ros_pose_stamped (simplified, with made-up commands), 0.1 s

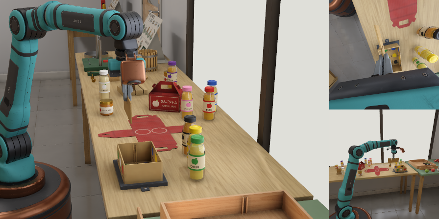R 669 -465 217, 0 0 -100, 95 31 0, 2. Base. Camera 941 -1920 656, -10 95 -31, 99 11 0
pose: {position: {x: 0.6690, y: -0.4646, z: 0.2167}, orientation: {x: -0.587, y: -0.810, z: 0.000, w: 0.002}}
gripper: {position: 0.0018}
base: {forward: 0.0000, left: 0.0000, turn_left: 0.000}

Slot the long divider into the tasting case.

pose: {position: {x: 0.6691, y: -0.4644, z: 0.2169}, orientation: {x: -0.587, y: -0.810, z: 0.000, w: 0.002}}
gripper: {position: 0.0000}
base: {forward: 0.0161, left: -0.0423, turn_left: 0.000}
